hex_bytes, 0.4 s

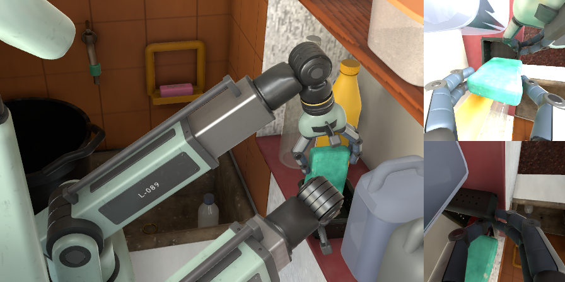R 231 764 807, 16 77 62, -95 29 -12, 0, tips 0 -9 145, 12 9 146, -12 7 146. L 256 646 853, 31 94 11, -94 32 -11, 77, tips 0 52 145, 12 -42 147, -12 -42 146. Camera 1228, 1 58 82, 100 -2 0

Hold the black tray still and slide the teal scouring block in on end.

800800800800800800FFF8008008008007F47FC80080080081979E9547F17FF80281F800800800800800800800800800
